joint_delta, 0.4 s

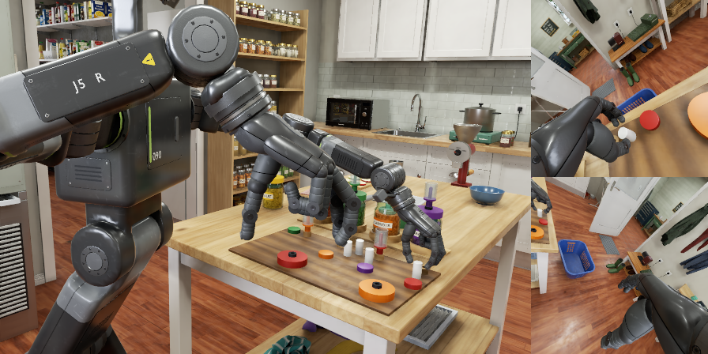R joints 71 82 -49 115 86 -76 18, 416 -364 315, 0 0 -100, 97 26 0, 91, tips 15 -6 124, 24 100 125, 6 100 125, -10 41 66, -21 39 60. L joints 75 39 -94 64 81 -36 8, 630 254 54, 0 -1 -100, -94 35 0, 30, tips 15 -25 124, 23 -70 125, 7 -70 125, -10 -40 65, -21 -39 59. Torso joints 385. Base. Camera 497 -830 480, -24 95 -21, 97 25 3

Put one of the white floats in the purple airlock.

R500500500500500500500501t500500500i500500500m500500500r500500500l500500500 L498500500499499502500498t500500501i500503500m500503500r500500501l500501500 B500500500
